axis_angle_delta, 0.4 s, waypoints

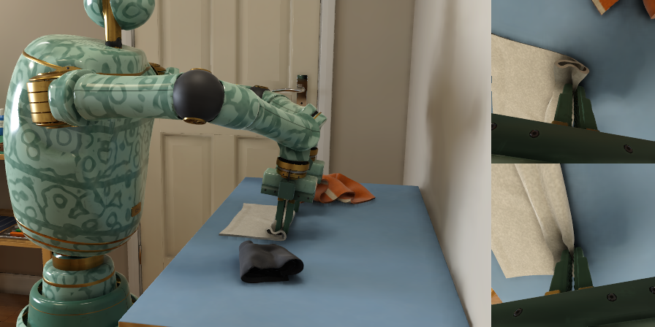R 528 -85 820, -13 1 -99, 99 -3 -13, 5. L 531 87 820, -14 1 -99, 99 -1 -14, 5. Base. Camera 684 -1292 1217, -19 96 -21, 98 20 1

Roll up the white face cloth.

right position: -1.3 -0.1 1.9; rotation: -0.03 -1.00 0.00 11.5; gripper: 0.0
left position: -1.2 0.1 1.8; rotation: 0.00 -1.00 0.00 12.2; gripper: 0.0
base: 0.0 0.0 0.0
